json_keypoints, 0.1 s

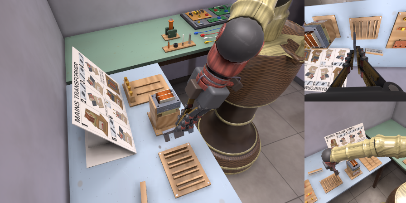R 537 396 219, 34 -6 -94, -7 99 -8, 8. Base. Camera 669 705 680, -11 -67 -73, -97 22 -6
{"arm": {"points": [496.6, 403.1, 332.1, 538.2, 382.5, 220.5, 536.3, 410.0, 218.2]}, "base": [0.0, 0.0, 0.000]}

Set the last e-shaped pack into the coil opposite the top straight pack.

{"arm": {"points": [528.9, 347.0, 361.5, 546.2, 332.9, 243.2, 544.3, 353.0, 242.2]}, "base": [0.1, 0.0, 0.000]}
